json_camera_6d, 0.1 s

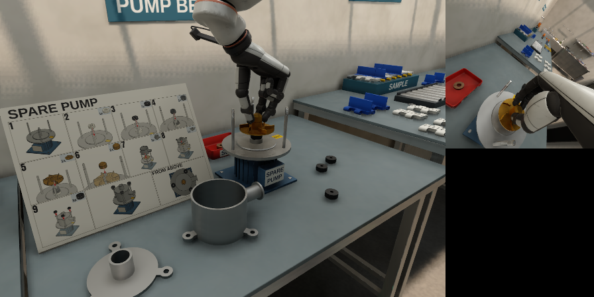R 90 -89 775, 2 91 41, 81 -26 52, 16, tips 21 46 176, 34 83 178, 9 85 178, -15 61 79, -31 59 72. Base. Camera 426, -1 -91 -41
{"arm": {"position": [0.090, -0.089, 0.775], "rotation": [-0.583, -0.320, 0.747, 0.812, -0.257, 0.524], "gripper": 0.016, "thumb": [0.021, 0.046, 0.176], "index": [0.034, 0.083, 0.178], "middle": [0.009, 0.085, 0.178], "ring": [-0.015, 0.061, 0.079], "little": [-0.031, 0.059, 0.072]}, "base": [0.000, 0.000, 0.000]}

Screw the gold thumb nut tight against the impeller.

{"arm": {"position": [0.089, -0.091, 0.774], "rotation": [-0.586, -0.318, 0.745, 0.810, -0.255, 0.528], "gripper": 0.017, "thumb": [0.021, 0.045, 0.176], "index": [0.034, 0.084, 0.178], "middle": [0.009, 0.086, 0.178], "ring": [-0.014, 0.061, 0.079], "little": [-0.030, 0.059, 0.073]}, "base": [0.000, 0.000, 0.000]}
